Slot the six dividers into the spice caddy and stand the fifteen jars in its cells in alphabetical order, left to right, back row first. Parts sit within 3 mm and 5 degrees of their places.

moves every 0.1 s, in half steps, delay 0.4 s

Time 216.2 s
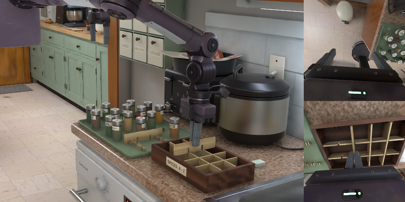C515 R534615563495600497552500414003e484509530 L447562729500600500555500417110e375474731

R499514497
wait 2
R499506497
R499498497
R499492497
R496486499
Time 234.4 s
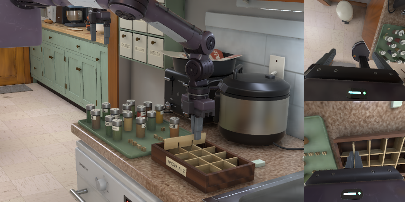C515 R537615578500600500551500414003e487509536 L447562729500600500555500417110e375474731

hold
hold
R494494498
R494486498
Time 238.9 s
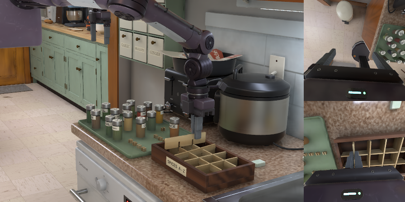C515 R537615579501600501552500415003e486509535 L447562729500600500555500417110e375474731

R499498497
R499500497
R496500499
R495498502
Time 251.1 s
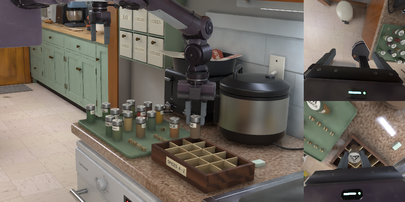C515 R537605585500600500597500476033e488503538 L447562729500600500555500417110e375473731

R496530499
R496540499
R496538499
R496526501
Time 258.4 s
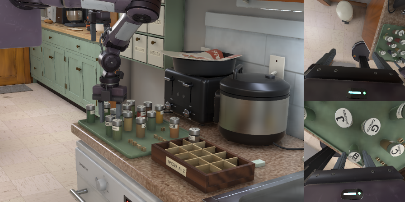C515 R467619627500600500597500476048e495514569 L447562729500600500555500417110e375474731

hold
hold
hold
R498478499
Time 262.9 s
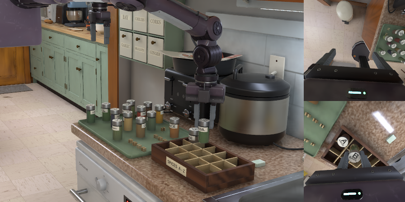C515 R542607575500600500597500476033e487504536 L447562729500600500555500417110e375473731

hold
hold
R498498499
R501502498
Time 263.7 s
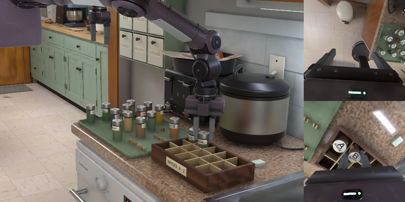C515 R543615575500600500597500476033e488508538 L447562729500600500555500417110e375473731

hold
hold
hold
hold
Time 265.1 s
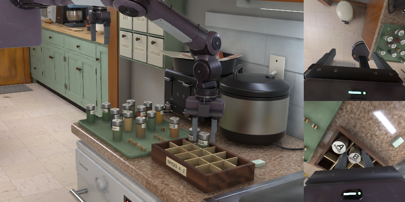C515 R543616575500600500597500476043e489507540 L447562729500600500555500417110e375474731

R496494499
R496490499
hold
R496496499
hold
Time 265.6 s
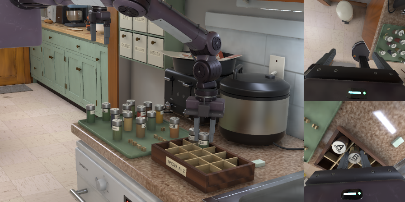C515 R543616575500600500597500476033e489507539 L447562729500600500555500417110e375474731

hold
hold
R496498499
R496500499
R496502501
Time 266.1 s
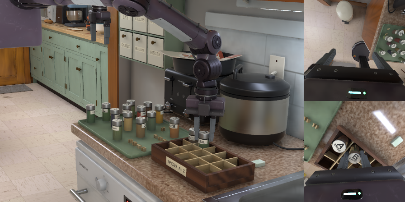C515 R543615575500600500597500476033e489507539 L447562729500600500555500417110e375474731

R497502501498500499510
R497500501
hold
hold
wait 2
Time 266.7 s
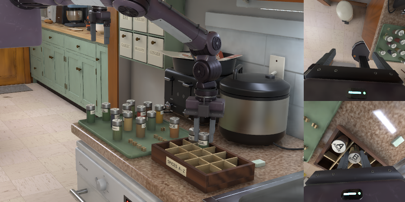C515 R543616575500600500597500476033e489507539 L447562729500600500555500417110e375474731

hold
hold
R496474501
R495450502
R485432512
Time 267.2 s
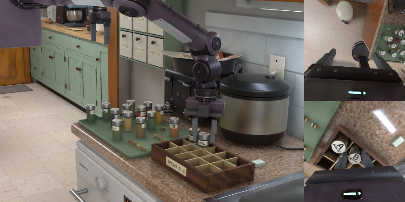C515 R543616575500600499597500476043e489507540 L447562729500600500555500417110e375474731

R470428525500500500505
R449450547
R431478566e504488508
R426494575
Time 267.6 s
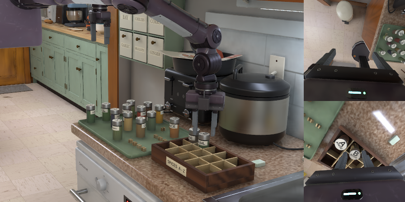C515 R542609575500600500597500476043e488505537 L447562729500600500555500417110e375474731

R426498575
R424498574
R423498572502498501500
R423500572e518496538
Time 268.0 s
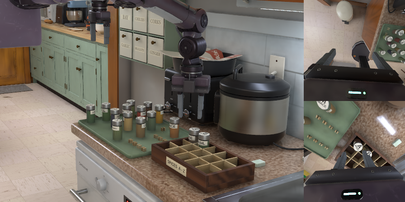C515 R530600587500600500597499476048e486502534 L447562729500600500555500417110e375474731

R425500573
R430502568
R436508560
R445518552
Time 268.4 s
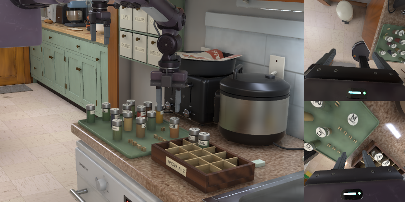C515 R514600603500600500597500476048e488502539 L447562729500600500555500417110e375474731

R452528544
R468534531
R479532516e506512530
R490518505
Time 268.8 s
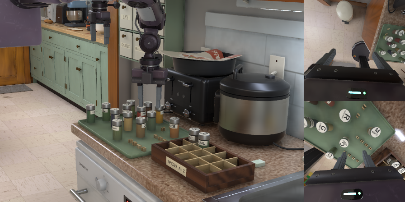C515 R498603619500600500597500476048e493504552 L447562729500600500555500417110e375473731

R496504501
hold
hold
hold
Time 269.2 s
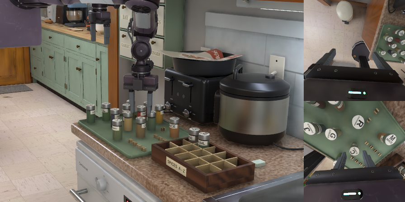C515 R493609624500600500597500476048e494506558 L447562729500600500555500417110e375474731

hold
R501500496
hold
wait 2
R497520497
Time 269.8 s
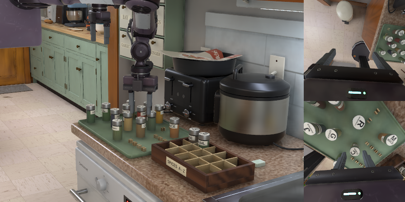C515 R493609624500600500597500476048e495506558 L447562729500600500555500417110e375474731

R497540497
R498544499
R498536499
R499520497
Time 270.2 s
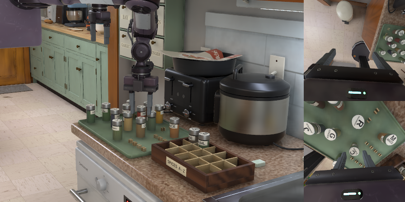C515 R494610624500600500597500476048e495506558 L447562729500600500555500417110e375474731

hold
hold
R496498499500500500474
hold
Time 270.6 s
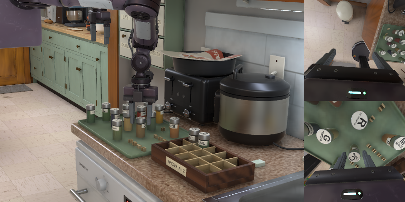C515 R493619624500600500597500476048e495511560 L447562729500600500555500417110e375474731

hold
hold
hold
hold
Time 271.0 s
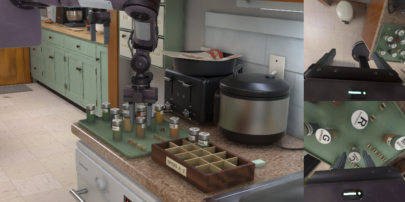C515 R493619624500600500597500476048e495511560 L447562729500600500555500417110e375474731

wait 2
R498476499
R501452498
R505430491e499464485
R513418481e498458471
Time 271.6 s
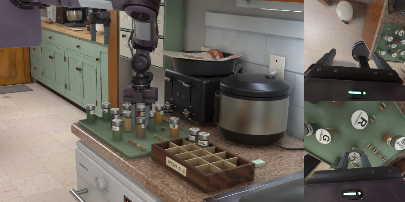C515 R493619624500600500597500476033e495511560 L447562729500600500555500417110e375474731

R531424462e490464458
R548444443
R561468431
R567486427
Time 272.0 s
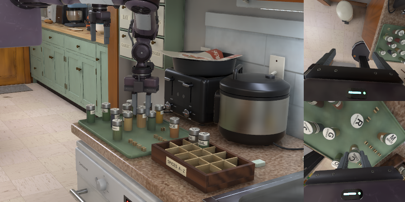C515 R495605622500600500597500476033e494504555 L447562729500600500555500417110e375473731

R568494425
R568494425
R568494425e486494474
R565494426
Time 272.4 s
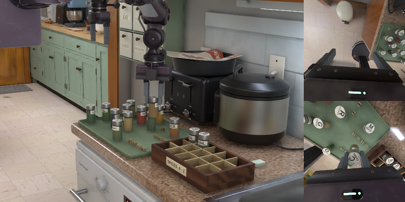C515 R506597610500600500597500476033e491501544 L447562729500600500555500417110e375474731

R567494427
R565494426
R565494426
R565494428
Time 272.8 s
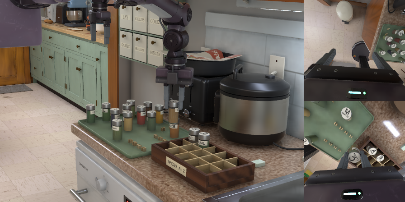C515 R522596593499600500597501476033e486501535 L447562729500600500555500417110e375473731

R558494434
R548496443e510494519
R537502458
R527502472
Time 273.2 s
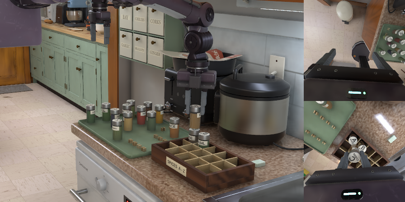C515 R539595575499600501597501476033e484501531 L447562729500600500555500417110e375473731

R510502484
R499498496
hold
hold
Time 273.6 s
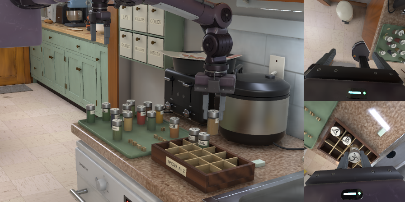C515 R548596565499600500597501476033e485501533 L447562729500600500555500417110e375474731

hold
hold
R495496502
hold
hold
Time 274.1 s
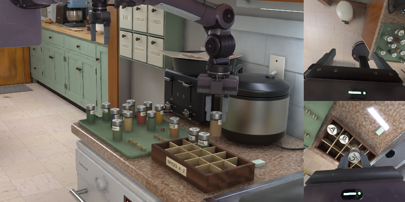C515 R549596564500600500597500476033e486501534 L447562729500600500555500417110e375473731

hold
R496520501
R494544500
R494562498
R496566499
R497556501
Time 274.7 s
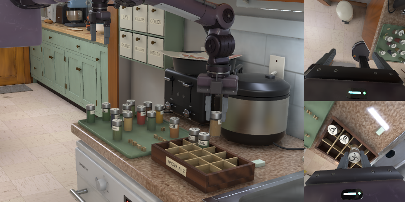C515 R549596564500600500597500476033e486501534 L447562729500600500555500417110e375473731

R497540501
R496518501
hold
hold
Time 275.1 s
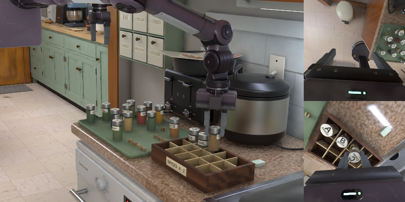C515 R549609564499600500597501476033e487506537 L447562729500600500555500417110e375473731

hold
R496500499
R496502499
R496502501
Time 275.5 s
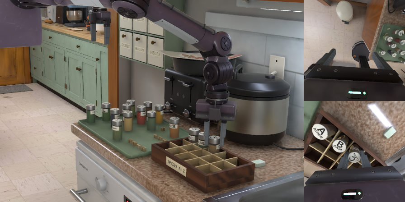C515 R549615564500600500597500476033e488508538 L447562729500600500555500417110e375473731

R497502501500500500510
R497500501500500500509
hold
hold
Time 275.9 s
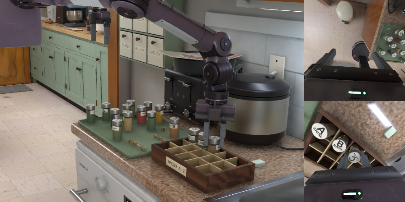C515 R549615564500600500597500476033e488508538 L447562729500600500555500417110e375473731

hold
hold
hold
hold
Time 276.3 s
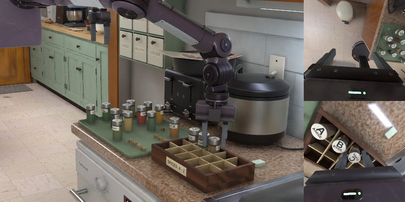C515 R549616564500600500597500476043e488509539 L447562729500600500555500417110e375473731

hold
R496474501
R495450502
R484432513
R470426530500500500506e489470483
R452448555e495474492
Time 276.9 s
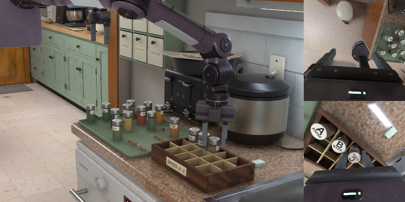C515 R549615564499600500597501476042e488509539 L447562729500600500555500417110e375473731

R435478572
R430494581
R430500581
R430500581
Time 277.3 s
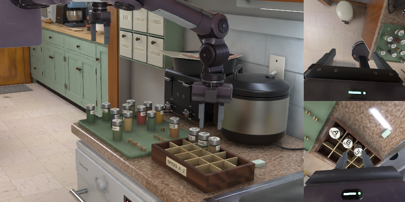C515 R545601569500600501597500476042e486503533 L447562729500600500555500417110e375474731

R430498581500500500500
R428498580
R428498580e521494542
R428498580
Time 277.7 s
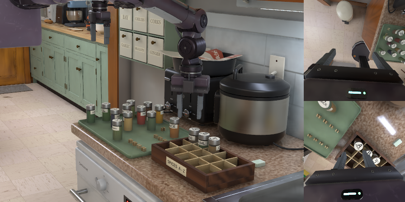C515 R530600586500600500597500476048e486502533 L447562729500600500555500417110e375474731

R430498581
R430500581
R430498581
R431498579e518502573
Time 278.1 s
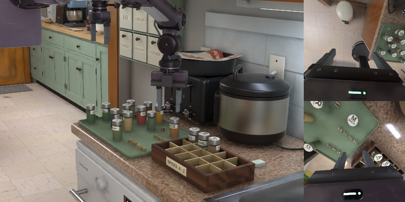C515 R513600606500600500597500476048e490502542 L447562729500600500555500417110e375473731

R430498576e516500578
R431498579e513504581
R431500579e506508587
R430500576e499508591
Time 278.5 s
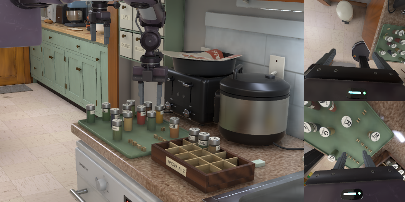C515 R498600625500600499597500476048e494503557 L447562729500600500555500417110e375474731

R431496579
R431498579502500501500
R433500573e482492591
R440502565e477484585
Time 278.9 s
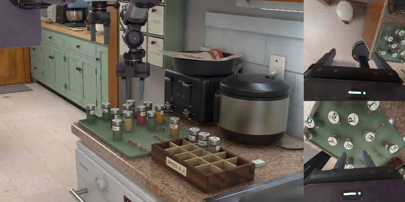C515 R484600640500600499597499476048e496504571 L447562729500600500555500417110e375474731

R452508557
R454518549
R461526543
R472534530
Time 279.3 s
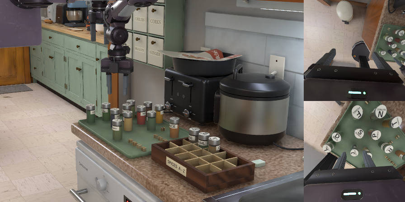C515 R470600658500600500597500476048e493504591 L447562729500600500555500417110e375473731

R483534517
R492520505
hold
hold
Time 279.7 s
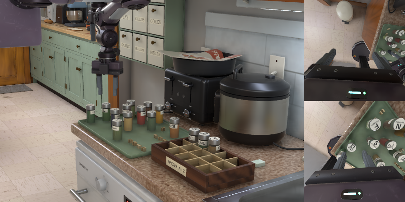C515 R460605669500600500597500476048e487507606 L447562729500600500555500417110e375474731

R499498497
R499502497
R497520497
R498538495
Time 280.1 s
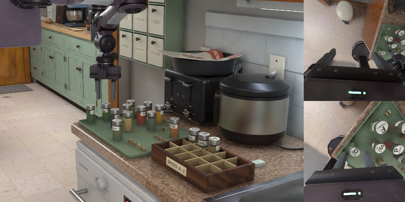C515 R459609671500600500597500476048e485510609 L447562729500600500555500417110e375474731

R499542496
R499536496
R499520496e496504505
Re495500507
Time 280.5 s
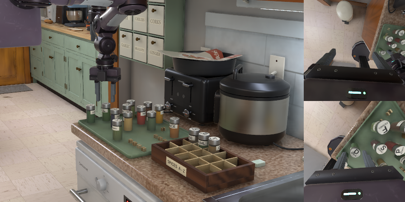C515 R458613671500600500597500476048e485511609 L447562729500600500555500417110e375474731

hold
R499498497500500500474
hold
hold
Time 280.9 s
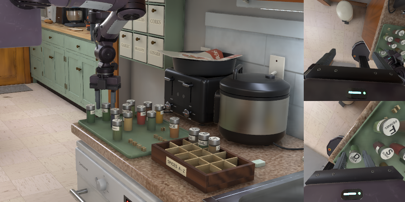C515 R459619671500600500597500476048e484515610 L447562729500600500555500417110e375474731

hold
hold
R499500496
hold
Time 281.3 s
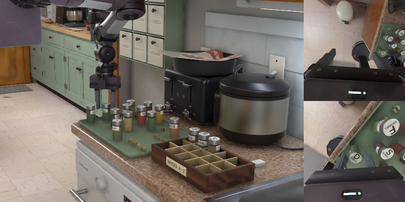C515 R459619671500600500597500476047e484515610 L447562729500600500555500417110e375473731

hold
R499476496
R500452494
R506428489
R516416478e520452475
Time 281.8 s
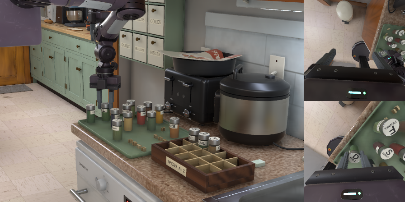C515 R459619671500600500597500476033e484515610 L447562729500600500555500417110e375473731

R532426459e526454452
R549448437e530448434
R560472424e527450427
R564490419e522470423
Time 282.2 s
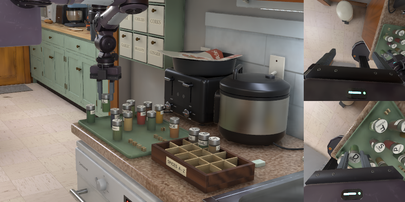C515 R460607669500600500597500476033e486510608 L447562729500600500555500417110e375473731

R566496418e520488416
R566494420e514492414
R564498417e508490414
R562496416
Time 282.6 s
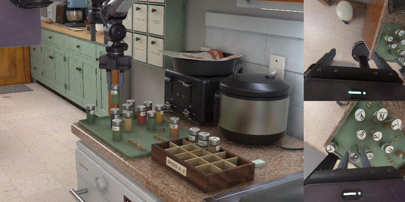C515 R471598655500600500597500476033e492499594 L447563729500600500555500417110e375473731

R564494419
R566496420
R566496420
R564496419
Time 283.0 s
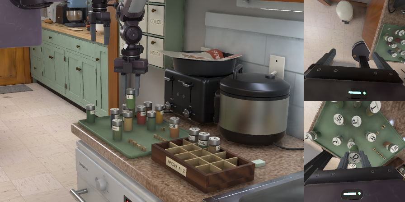C515 R486597637500600500597500476033e495496573 L447562729500600500555500417110e375474731

R564496419
R564496419
R564496419
R563496421
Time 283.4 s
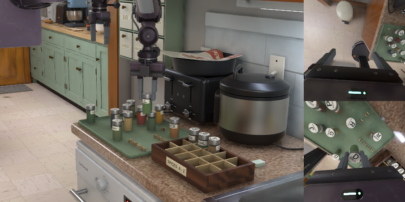C515 R503596617500600500597500476033e492496550 L447562729500600500555500417110e375474731

R563496421e484498467
R566494420e487496476
R563494421e491502484
R563496421e493500489
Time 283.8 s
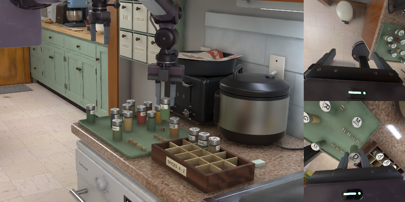C515 R516596602499600500597501476033e489497540 L447562729500600500555500417110e375474731

R563496421
R563494421
R558494423
R556496429
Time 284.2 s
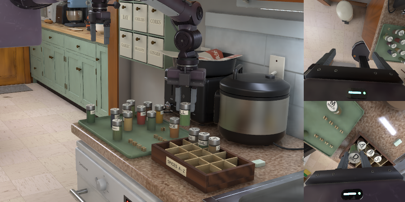C515 R530595584499600500597501476033e485497533 L447562729500600500555500417110e375474731

R550496438
R543498447
R533502457
R522504468e513516522
